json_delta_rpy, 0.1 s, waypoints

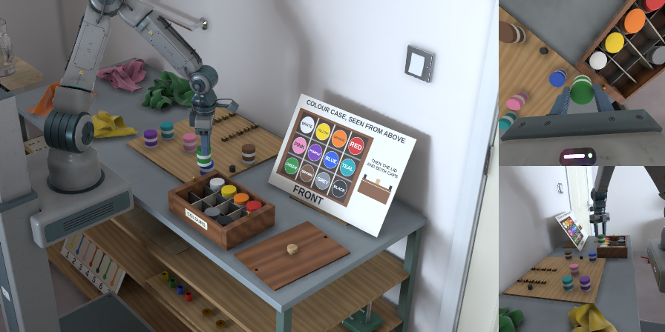R 427 -140 940, 0 0 -100, -69 -72 0, 43. Base. Camera -776 -1735 2108, 56 64 -53, 76 -65 0

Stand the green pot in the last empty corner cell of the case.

{"arm": {"position": {"x": -64.8, "y": -37.0, "z": -0.5}, "rotation": {"roll": -0.1, "pitch": 0.3, "yaw": 0.0}, "grip": 0.34}, "base": {"forward": -0.2, "left": 0.0, "turn_left": 0.0}}
